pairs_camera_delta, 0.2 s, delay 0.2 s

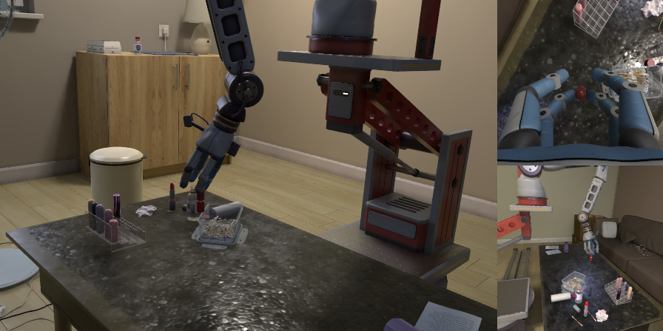R -122 41 1109, -44 84 32, 24 -23 94, 33, tips 18 -25 147, 18 25 146, -18 14 145, -18 -14 145. Base. Camera 938, 5 -97 -26

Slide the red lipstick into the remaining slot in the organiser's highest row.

position x=-99 y=-18 z=+33 rotation rx=-0.3 ry=+10.3 rz=+3.0 grip=+1 thumb thumb_x=+0 thumb_y=+0 thumb_z=-1 index index_x=+0 index_y=+0 index_z=+0 middle middle_x=+0 middle_y=-11 middle_z=-4 ring ring_x=+0 ring_y=+12 ring_z=-5 | base forward=+0 left=+0 turn_left=+0.0
